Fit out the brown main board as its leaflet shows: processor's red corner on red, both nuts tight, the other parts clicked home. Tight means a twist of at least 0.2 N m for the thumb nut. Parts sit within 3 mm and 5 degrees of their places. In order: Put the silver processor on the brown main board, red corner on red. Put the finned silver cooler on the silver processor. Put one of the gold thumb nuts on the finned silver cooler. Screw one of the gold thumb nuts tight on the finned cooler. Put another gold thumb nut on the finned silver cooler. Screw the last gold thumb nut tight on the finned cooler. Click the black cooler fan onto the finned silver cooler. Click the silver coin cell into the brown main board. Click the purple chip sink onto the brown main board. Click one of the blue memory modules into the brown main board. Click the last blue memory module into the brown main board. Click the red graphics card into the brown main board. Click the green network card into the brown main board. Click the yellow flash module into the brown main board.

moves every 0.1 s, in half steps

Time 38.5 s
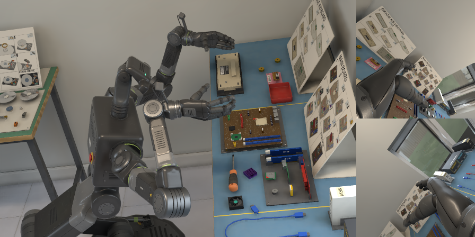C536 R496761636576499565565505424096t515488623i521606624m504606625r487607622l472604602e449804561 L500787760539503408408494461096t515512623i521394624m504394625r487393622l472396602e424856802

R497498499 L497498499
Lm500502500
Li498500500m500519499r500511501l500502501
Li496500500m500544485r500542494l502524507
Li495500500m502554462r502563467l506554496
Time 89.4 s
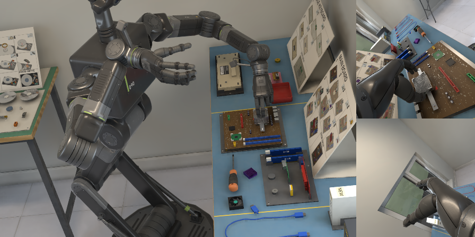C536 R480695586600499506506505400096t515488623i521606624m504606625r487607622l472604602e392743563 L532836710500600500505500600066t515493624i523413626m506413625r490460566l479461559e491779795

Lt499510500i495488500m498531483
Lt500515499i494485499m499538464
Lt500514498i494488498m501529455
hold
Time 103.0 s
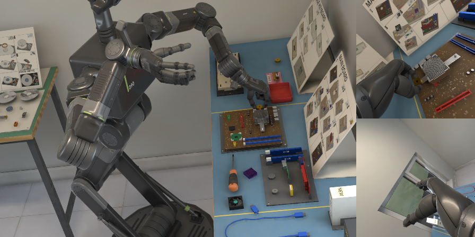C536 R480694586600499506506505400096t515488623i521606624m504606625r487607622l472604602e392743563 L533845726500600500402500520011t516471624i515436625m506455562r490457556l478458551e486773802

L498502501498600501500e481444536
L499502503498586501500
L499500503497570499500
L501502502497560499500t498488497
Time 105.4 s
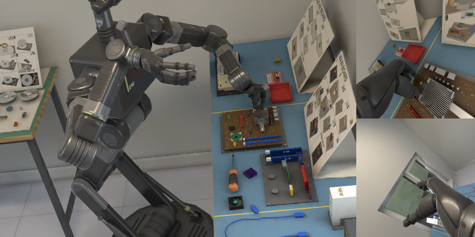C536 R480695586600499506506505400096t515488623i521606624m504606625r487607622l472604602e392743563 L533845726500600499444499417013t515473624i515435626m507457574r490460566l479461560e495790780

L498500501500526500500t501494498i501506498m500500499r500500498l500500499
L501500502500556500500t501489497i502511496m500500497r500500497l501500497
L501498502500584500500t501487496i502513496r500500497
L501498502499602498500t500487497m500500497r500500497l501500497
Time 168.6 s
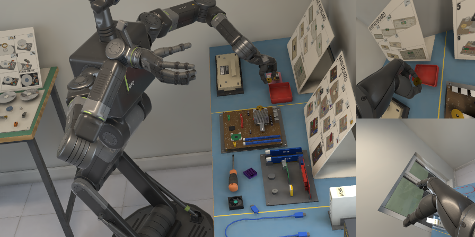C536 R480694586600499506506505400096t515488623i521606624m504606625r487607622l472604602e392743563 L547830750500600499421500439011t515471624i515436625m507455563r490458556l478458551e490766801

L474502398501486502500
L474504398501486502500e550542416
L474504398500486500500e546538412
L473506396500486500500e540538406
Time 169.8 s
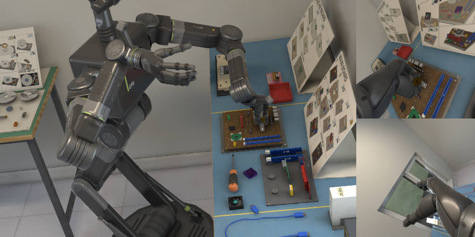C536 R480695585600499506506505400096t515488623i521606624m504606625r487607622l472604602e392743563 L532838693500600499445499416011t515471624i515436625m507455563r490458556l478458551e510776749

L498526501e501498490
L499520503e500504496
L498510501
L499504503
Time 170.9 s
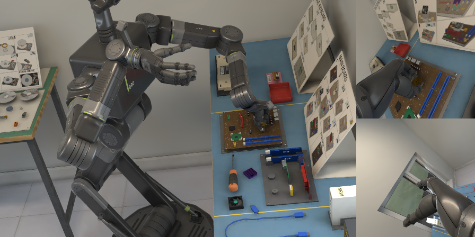C536 R480695586600499506506505400096t515488623i521606624m504606625r487607622l472604602e392743563 L532843693500600499445499416011t515471624i515436625m507455563r490458556l478458551e510776748

hold
hold
L499498503
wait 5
L498500501
L498502501
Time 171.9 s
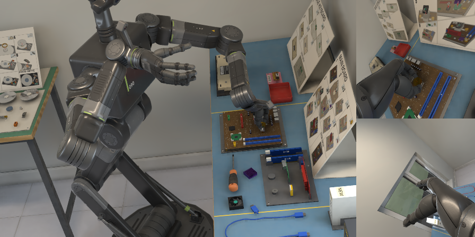C536 R480695586600499506506505400096t515488623i521606624m504606625r487607622l472604602e392743563 L532843694500600499445499416011t515471624i515436625m507455563r490458556l478458551e510776748

L498506501499500498500
L498506501
L498506501
L498506501
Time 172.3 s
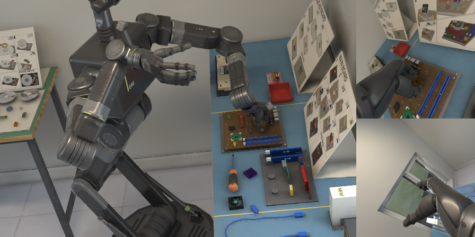C536 R480695586600499506506505400096t515488623i521606624m504606625r487607622l472604602e392743563 L532844693500600499445499416011t515471624i515436625m507455563r490458556l478458551e510777748

L499506503
hold
L499500503
hold
hold
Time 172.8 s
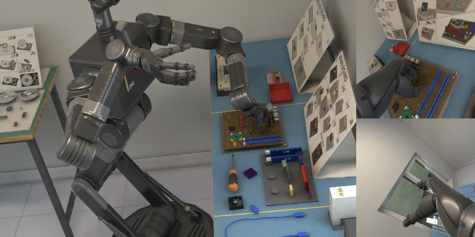C536 R480695586600499506506505400096t515488623i521606624m504606625r487607622l472604602e392743563 L532845693500600499445499416011t515471624i515436625m507455563r490458556l478458551e510778748

hold
L499500503500508500500t502488497i502511497r500499500
L499500503500520500500t502487497i502512497
L499498503500546500500
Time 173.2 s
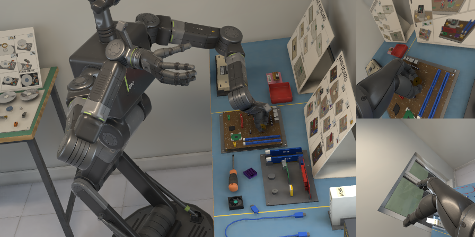C536 R480695586600499506506505400096t515488623i521606624m504606625r487607622l472604602e392743563 L532845693500600499437499422011t516471624i515436625m507455563r490457556l478458551e510777749

L501498502499572498500e505472547
L501500502499596498500
L501500502501608497500t500486496
L499500503501614497500e492458586
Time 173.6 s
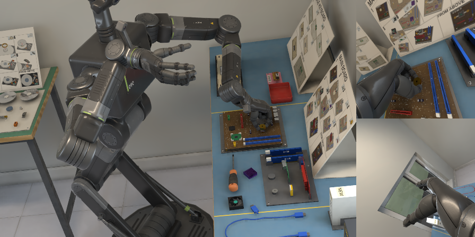C536 R480695586600499506506505400096t515488623i521606624m504606625r487607622l472604602e392743562 L532845693501600500402501480011t516471624i515436625m507455563r490457556l478458551e510771761

L499500503499614498500
L501500502500616500500e482454585
L501500502500614500500
L499500503499608498500e489448547
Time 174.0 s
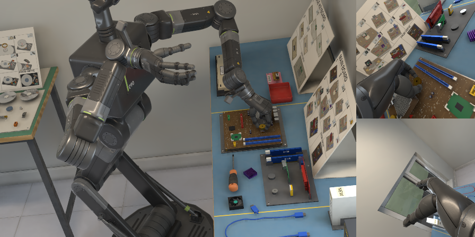C536 R480695586600499506506505400096t515488623i521606624m504606625r487607622l472604602e391743562 L532846693501600500418500557010t516471624i515436625m507455563r490457556l478458551e507762777

L499500503497598499500t500490497i501509497
L501498502498570501500t500497499i501504499
L503498501498538501500t500501500i500501500
L501498502500508500500t499502500i500499500
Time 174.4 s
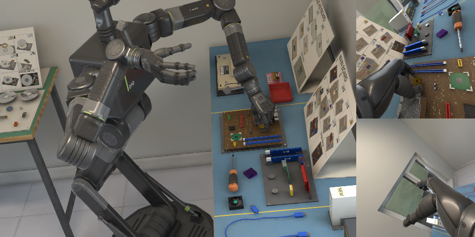C536 R480695586600499506506505400096t515488623i521606624m504606625r487607622l472604602e392743562 L532845693501600499449501586012t517472624i515434625m507455563r490457556l478458551e508753778

L500498500500486500500t499502500
L498498501498456501500t499502500i500498500
L501498502498426501500t500502500
L501498502500404500500e502552478
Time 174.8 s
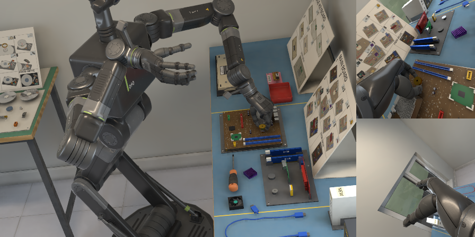C536 R480695586600499506506505400096t515488623i521606624m504606625r487607622l472604602e392743562 L532846694500600499421501561016t516474624i515432625m507455563r490457556l478458551e506760780

L499498498500392500500m500500501
L498496496500386500500t500501500m500501505r500502504l500501501e520542428
L499498498500386500500i500499500m500501506r500501504l500502505
L501498497500386500500m500500506r500502507l500501504e516540407
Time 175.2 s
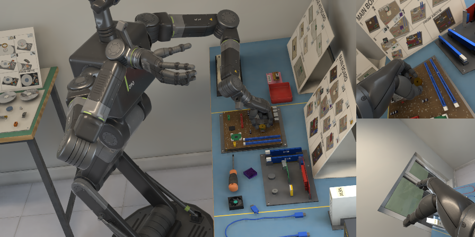C536 R480695586600499506506505400096t515488623i521606624m504606625r487607622l472604602e392743563 L532845694501600498401500486016t516475624i515431625m507456568r490459560l478460554e509769768

L497500499501386502500i500499500m500500504l501501506
L498498501501390502500m500499503r500501505
L498498501502404504500t499499500i500502500m500500504l501501504e498532428
L498498501501430502500t499496500i500505500l500500502
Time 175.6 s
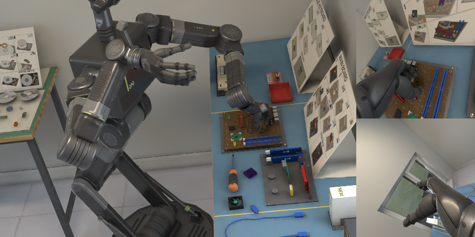C536 R480695586600499506506505400096t515488623i521606624m504606625r487607622l472604602e392743563 L532845693500600498436499423016t515475624i515432625m507456573r490460566l479461559e510777752

L498498501503460501500
L498500501500490500500i500505500
L498498501500514500500
L499498503500546500500t501494499i501508498m500500498r500500498l500500498
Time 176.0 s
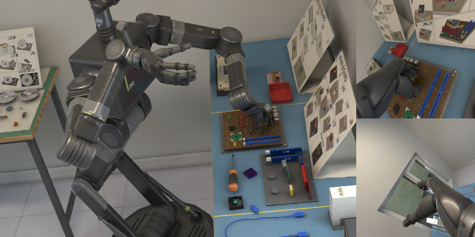C536 R480695586600499506506505400096t515488623i521606624m504606625r487607622l472604602e392743562 L532845693500600499438499422013t515473624i515434626m507456574r490460566l479461560e509778749

L499498503500574500500t501488497i502513496m500500497r500500497e507470546
L499498503499598498500t501487497m500500497l501500497
L499498503499608498500t500485496i502514496m500500497r500500497
L499498503501614497500m500500497r500500497l501499498e492458586
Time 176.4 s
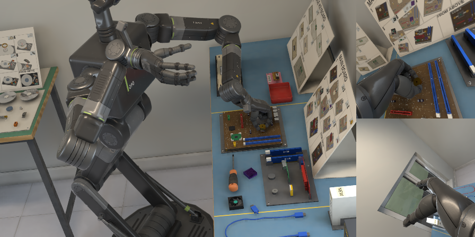C536 R480695586600499506506505400096t515488623i521606624m504606625r487607622l472604602e391743562 L532845693500600499402500480011t516472624i515436625m507456570r490460562l479461556e510772761

L499498503501614497500m500500497r500500497l500500498
L499498503499616498500t500486496m500500497r500500497l500500498e483452582
L499498503500614500500
L500498504500608500500m500500497r500499497l500499498
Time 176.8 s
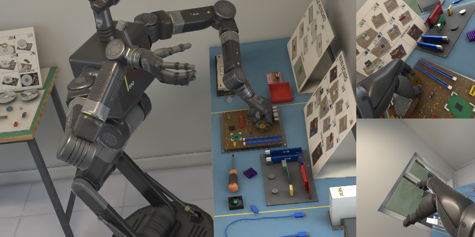C536 R480695586600499506506505400096t515488623i521606624m504606625r487607622l472604602e391743562 L532845693500600500418500558011t516471624i515436625m507456566r491460559l479460554e507762777

L500498504497596499500t500490498i502511497r500499498e498444522
L502498504497568499500t500497499i501504499m500500501r500500501l501500500
L502498504497538499500t500501500i500500499l500501501
L501498502500510500500t499502500i500499500
